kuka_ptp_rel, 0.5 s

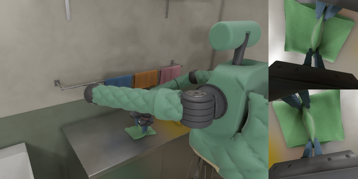R joints 74 29 -101 92 77 -72 -102, 767 -49 34, -7 1 -100, 20 98 -1, 8. L joints 84 21 -119 106 69 -62 81, 661 -29 34, 7 0 -100, -19 -98 -1, 10. Torso joints 920. Base. Camera -270 881 948, 70 -59 -40, -64 -77 3

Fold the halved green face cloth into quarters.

R: PTP_REL {A1 2.20, A2 0.98, A3 1.26, A4 2.67, A5 1.56, A6 -2.46, A7 0.89}
R: GRIP(5.0)
L: PTP_REL {A1 3.04, A2 1.13, A3 0.98, A4 2.80, A5 2.35, A6 -1.02, A7 -0.46}
L: GRIP(6.0)
SET_torso({t1 0.9})
